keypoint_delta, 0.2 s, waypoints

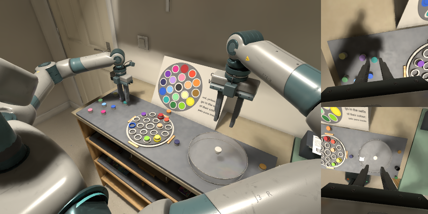R 218 416 467, 0 100 0, 81 0 -58, 44. L -221 605 877, 0 100 0, 81 0 -58, 35. Base. Camera 664, -1 61 80, 100 1 0

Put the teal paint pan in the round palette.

R500500500 L501513501 B500500500
